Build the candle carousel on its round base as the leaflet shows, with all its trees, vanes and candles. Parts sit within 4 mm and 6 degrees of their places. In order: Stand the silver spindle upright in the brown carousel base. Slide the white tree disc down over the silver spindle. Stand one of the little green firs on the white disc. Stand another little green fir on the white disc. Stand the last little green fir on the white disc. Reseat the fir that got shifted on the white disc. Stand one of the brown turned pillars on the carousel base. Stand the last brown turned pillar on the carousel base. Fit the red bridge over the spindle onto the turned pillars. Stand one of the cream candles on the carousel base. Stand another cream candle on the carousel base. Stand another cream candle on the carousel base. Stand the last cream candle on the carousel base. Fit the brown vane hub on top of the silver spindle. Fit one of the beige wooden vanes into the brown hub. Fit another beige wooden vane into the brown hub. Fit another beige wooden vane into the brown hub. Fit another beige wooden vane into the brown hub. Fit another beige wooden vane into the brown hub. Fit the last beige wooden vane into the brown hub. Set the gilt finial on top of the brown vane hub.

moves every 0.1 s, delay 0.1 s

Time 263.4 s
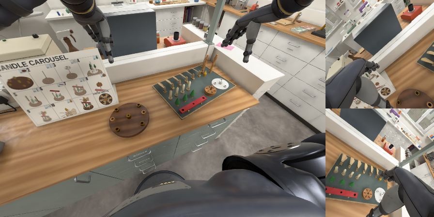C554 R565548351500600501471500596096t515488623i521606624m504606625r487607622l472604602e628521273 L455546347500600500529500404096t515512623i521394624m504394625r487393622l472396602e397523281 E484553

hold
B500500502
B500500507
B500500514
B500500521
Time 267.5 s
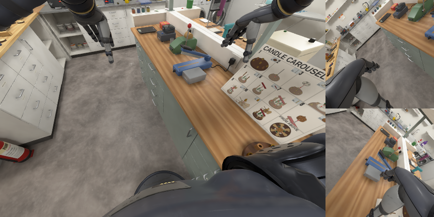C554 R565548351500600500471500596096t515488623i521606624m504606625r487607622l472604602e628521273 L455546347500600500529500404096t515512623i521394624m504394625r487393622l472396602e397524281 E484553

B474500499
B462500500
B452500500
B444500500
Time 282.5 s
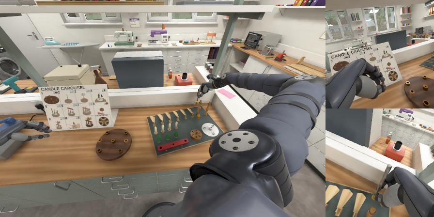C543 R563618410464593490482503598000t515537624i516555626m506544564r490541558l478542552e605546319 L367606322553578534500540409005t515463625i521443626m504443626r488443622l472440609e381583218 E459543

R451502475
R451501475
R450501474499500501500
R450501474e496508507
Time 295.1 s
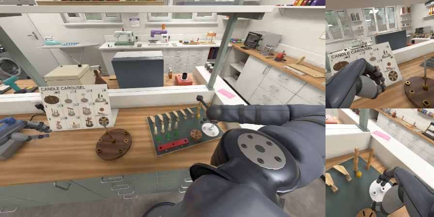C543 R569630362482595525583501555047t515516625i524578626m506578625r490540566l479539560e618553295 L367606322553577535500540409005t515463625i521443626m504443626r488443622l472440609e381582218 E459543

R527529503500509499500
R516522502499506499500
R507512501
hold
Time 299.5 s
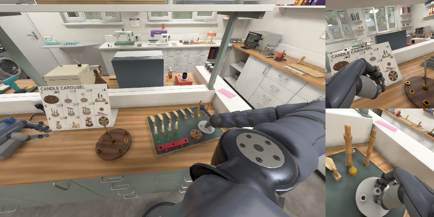C543 R577648369482596523579500561013t514532625i524562626m506560625r490540564l479539557e615554302 L367605322553578534501540408005t515463625i521443626m504443626r488443622l472440609e381582217 E459543

R500484500
R500480499i498491497m500494497r500500497l500500498
R500481499t503513496l500500498
R500488500t503515495i497490497m499493497r500501497l500500498
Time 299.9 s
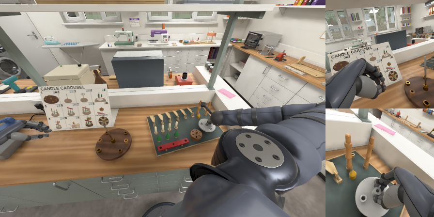C543 R577642369482596523579500561013t514533625i525562626m506560625r490540561l479540555e617553298 L367605322553578534500540408005t515463625i521443626m504443626r488443622l472440609e381582217 E459543

Rt503517495i497490497r500501497l500501498
hold
R500500500t503516495r500501498
R499498500500499500500i498489496l500501499
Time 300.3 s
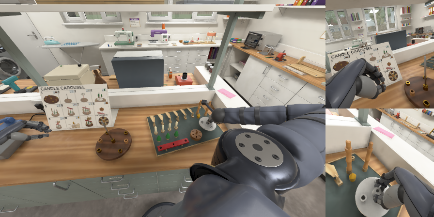C543 R577639369482596523579500561013t515533625i524562626m506559625r490541557l479541552e617552297 L367605322553578534501540408005t515463625i521443626m504443626r488443622l472440609e381582217 E459543

R495489500500497500500
R487481501500496500500r499502499
R471479505500493500500
R457483508500491500500
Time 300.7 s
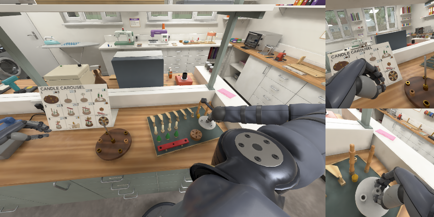C543 R574635369481596523577500564012t515533625i524562626m506559625r490542556l478542551e618551296 L367605322553578534500540408005t515463625i521443626m504443626r488443622l472440609e381582217 E459543

R450485510500491499500
R448485510500490499500
R448485509500490500500
R449485508500490500500
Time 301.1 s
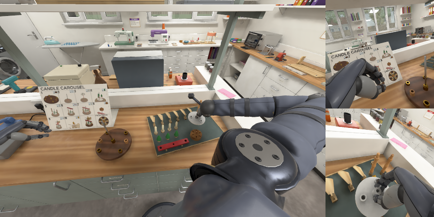C543 R554628372479596520567499574012t515533625i524562626m506559625r490543556l478542551e613553308 L367605322553578534501540408005t515463625i521443626m504443626r488443622l472440609e381582217 E459543

R449485506500490500500
R449485504501490500500
R449485501501490500500
R449485498500490500500
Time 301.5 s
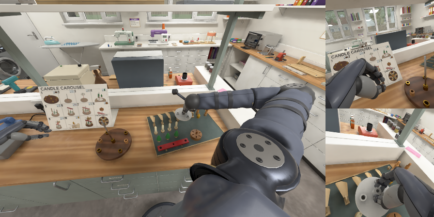C543 R532622375477596517556499583012t515533625i524562626m506559625r490543556l478542551e603555322 L367605322553578534501540408005t515463625i521443626m504443626r488443622l472440609e381582217 E459543

R449484494500490500500e468498531
R450484490500490500500e466495530
R451484486500490500500e465494527
R452484484500491500500
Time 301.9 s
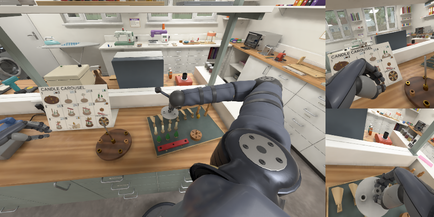C543 R509616372475596513543499590012t515533625i524562626m506559625r490543556l478542551e589555335 L367606322553578535500540409005t515463625i521443626m504443626r488443622l472440609e381582217 E459543

R452484482500491500500
R452484482500490500500
R452484482500490500500
R452484482500490500500e455490515
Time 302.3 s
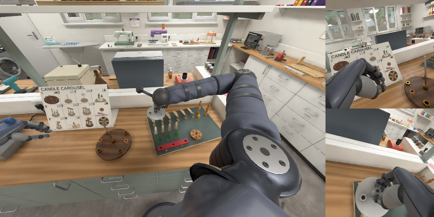C543 R488609365474596510529498596012t515533625i524562626m506559625r490543556l478542551e573553345 L367606322553578534501540408005t515463625i521443626m504443626r488443622l472440609e381582217 E459543

R452484482500490499500
R452484482500490500500
R452484482500491500500
R453485482500491500500e454491504
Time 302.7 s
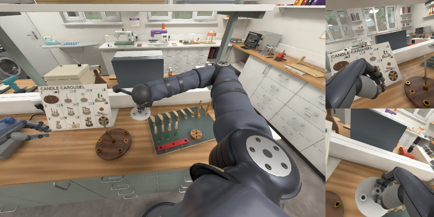C543 R467601357473596506515498599012t515533625i524562626m506559625r490543556l478542551e554548351 L367605322553578534501540408005t515463625i521443626m504443626r488443622l472440609e381582217 E459543

R452485482501490500500e454490501
R452484482501490500500e455489498
R452484481500490500500e458490496
R452485482500490500500e460491494
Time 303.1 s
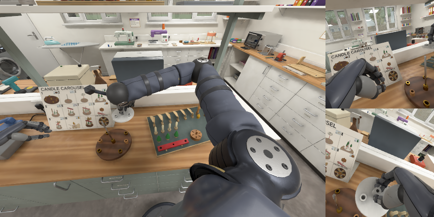C543 R446596349474596503501497600012t515533625i524562626m506559625r490543556l478542551e534545352 L367606322553578534500540408005t515463625i521443626m504443626r488443622l472440609e381582217 E459543

R454491483500490500500e463496493
R459499484500490500500e466500492
R473510489500493501500
R489516496500496501500
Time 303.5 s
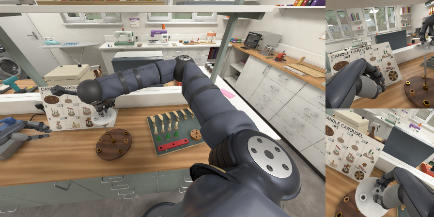C543 R427592341474597499486498599012t515533625i524562626m506559625r490543556l478542551e517542349 L367606322553578534501540408005t515463625i521443626m504443626r488443622l472440609e381582217 E459543

R499512500
hold
hold
hold
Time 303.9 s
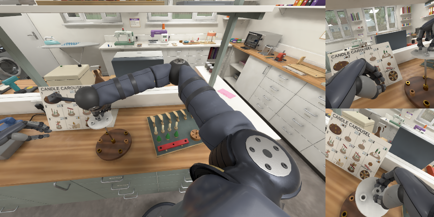C543 R424596340474596498482498598012t515533625i524562626m506559625r490543556l478542551e515545348 L367606322553578534500540408005t515463625i521443626m504443626r488443622l472440609e381582217 E459543

hold
R500501499501500498500
R501503499501499497500
R500505499
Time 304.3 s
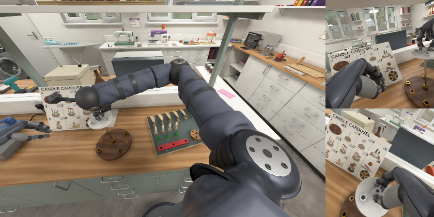C543 R424597340475597498482497598012t515533625i524562626m506559625r490543556l478542551e515545348 L367606322553578534501540408005t515463625i521443626m504443626r488443622l472440609e381582217 E459543

R500506499
R500506499
R501505500
R501505500
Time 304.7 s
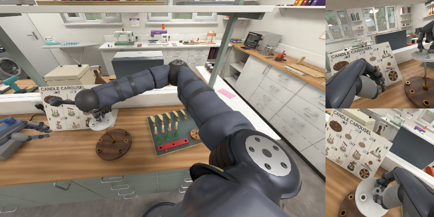C543 R424599339476597498481497598012t515533625i524562626m506559625r490543556l478542551e514546348 L367606322553578534501540408005t515463625i521443626m504443626r488443622l472440609e381582217 E459543

R500505500
R500504500
hold
hold
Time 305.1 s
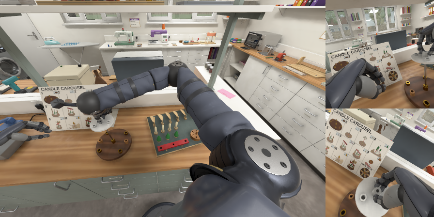C543 R424601339476597498481497598012t515533625i524562626m506559625r490543556l478542551e514547348 L367606322553578534501540408005t515463625i521443626m504443626r488443622l472440609e381582217 E459543

hold
hold
R501508499
R502518498
R503524497e499508500
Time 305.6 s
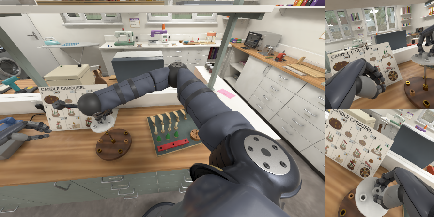C543 R424604339476597498481497598012t515533625i524562626m506559625r490543556l478542551e514548348 L367606322553578534501540409005t515463625i521443626m504443626r488443622l472440609e381582217 E459543

R502524498
R502524498
R502526498500500499500
R502529498
